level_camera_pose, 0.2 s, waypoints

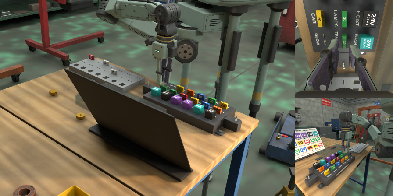R 84 543 1191, 0 100 0, -63 0 -78, 21. Base. Camera 1487, 3 47 88, 100 -5 0
R521636548500600500437500422021 B500500500

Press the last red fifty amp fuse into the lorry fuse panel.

R513632556500600500437500423021
